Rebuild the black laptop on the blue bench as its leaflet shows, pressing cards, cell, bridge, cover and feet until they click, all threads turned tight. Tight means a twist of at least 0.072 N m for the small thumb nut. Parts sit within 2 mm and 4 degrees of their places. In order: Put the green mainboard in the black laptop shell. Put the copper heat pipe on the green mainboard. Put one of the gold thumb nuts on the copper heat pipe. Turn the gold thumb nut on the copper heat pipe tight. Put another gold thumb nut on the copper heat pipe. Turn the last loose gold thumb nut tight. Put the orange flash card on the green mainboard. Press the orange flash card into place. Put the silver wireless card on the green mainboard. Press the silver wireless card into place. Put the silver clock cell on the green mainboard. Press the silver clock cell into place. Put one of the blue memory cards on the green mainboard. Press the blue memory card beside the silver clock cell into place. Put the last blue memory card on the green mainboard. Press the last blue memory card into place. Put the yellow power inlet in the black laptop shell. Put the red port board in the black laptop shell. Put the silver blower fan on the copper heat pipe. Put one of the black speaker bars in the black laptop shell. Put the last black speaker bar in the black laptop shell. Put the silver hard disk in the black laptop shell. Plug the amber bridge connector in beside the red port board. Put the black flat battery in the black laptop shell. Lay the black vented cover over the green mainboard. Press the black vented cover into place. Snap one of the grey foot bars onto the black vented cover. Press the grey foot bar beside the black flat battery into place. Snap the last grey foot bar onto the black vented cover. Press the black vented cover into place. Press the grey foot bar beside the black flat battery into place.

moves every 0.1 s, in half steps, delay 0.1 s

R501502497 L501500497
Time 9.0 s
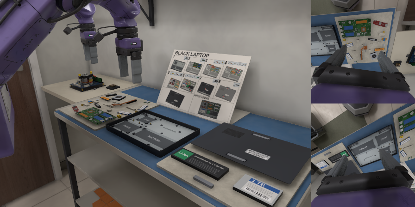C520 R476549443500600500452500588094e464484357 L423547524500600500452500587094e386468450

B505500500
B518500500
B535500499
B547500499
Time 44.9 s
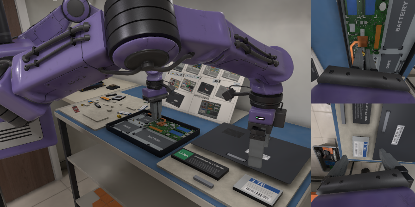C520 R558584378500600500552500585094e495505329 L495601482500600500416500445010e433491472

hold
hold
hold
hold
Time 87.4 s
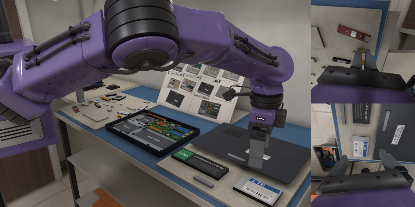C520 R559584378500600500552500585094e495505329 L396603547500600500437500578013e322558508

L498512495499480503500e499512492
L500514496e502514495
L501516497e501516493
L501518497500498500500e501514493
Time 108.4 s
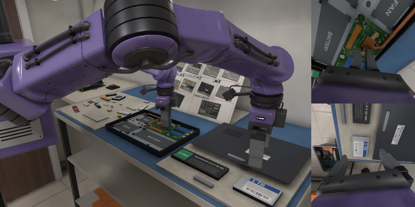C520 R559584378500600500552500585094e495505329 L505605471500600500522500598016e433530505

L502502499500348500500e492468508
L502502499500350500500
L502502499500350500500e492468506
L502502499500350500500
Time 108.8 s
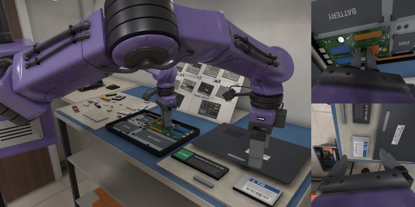C520 R558584378500600500552500585094e495505329 L505605471500600500443500582016e434525503

L502502499500348500500e494464501
L504502498500348500500
L504502498500348500500e496464495
L503500501500374500500
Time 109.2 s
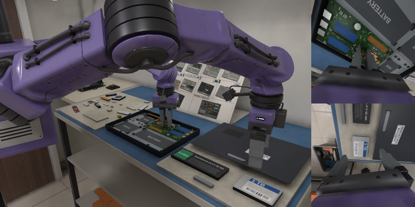C520 R558584378500600500552500585094e495505329 L505605471500600500403500523016e435521501

L502500499500418500500
L503502501500460500500
hold
hold
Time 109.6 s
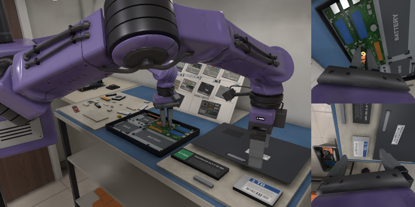C520 R558584378500600500552500585094e495505329 L505605472500600500403500477016e436517498

hold
L501502497500500500484
hold
hold
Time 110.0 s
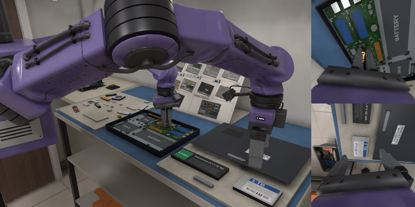C520 R558584378500600500552500585094e495505329 L505605471500600500403500476011e436517498

hold
L504502498500508500500
L504502498500546500500e487512525
L504502498500592500500
L502502499500626500500e484532538
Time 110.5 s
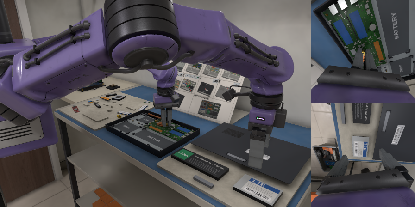C520 R558584378500600500552500585094e495505329 L505605471500600500400500496011e435519499

L502502499500644500500
L502502499500648500500e480538539
L502502499500650500500
L504502498500652500500e483536531
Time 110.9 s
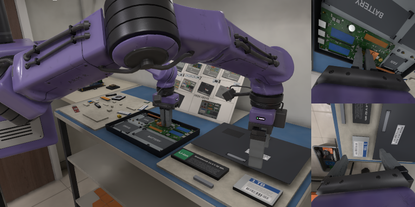C520 R559584378500600500552500585094e495505329 L505605471500600500427500568011e434524503

L504502498500652500500
L502502499500652500500e482538530
L502502499500650500500
L502502499500650500500e483536527
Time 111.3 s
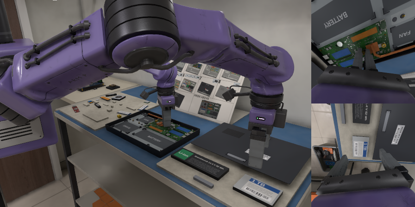C520 R559584378500600500552500585094e495505329 L505605471500600500502500600011e433530505

L502502499500652500500
L502502499500652500500e482536523
L502502499500652500500
L502502499500650500500e481532521
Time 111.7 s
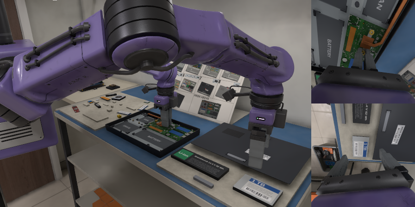C520 R559584378500600500552500585094e495505329 L505605471500600499575500566011e433535506

L502502499500652500500
L502502499500652500500e485534515
L502502499500652500500
L502502499500650500500e481530517
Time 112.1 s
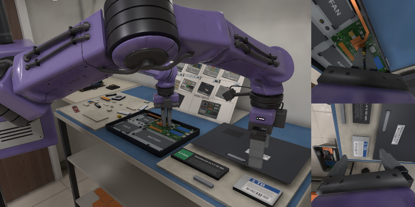C520 R559584378500600500552500585094e495505329 L505605471500600499599500489011e432540506

L502502499500650500500
L504502498500652500500e484530514
L504502498500652500500
L504502498499652498500e485534511
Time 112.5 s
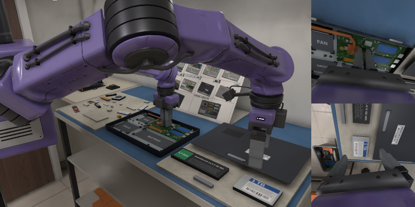C520 R558584378500600500552500585094e495505329 L505605471499600500559500419011e432544505

L502502499499652498500
L502502499500652500500e483530512
L502502499500644500500
L502502499500604500500
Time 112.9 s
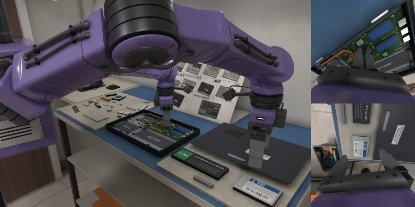C520 R559584378500600500552500585094e495505329 L505605472499600500480500402011e431548505

L504502498500560500500
hold
hold
hold
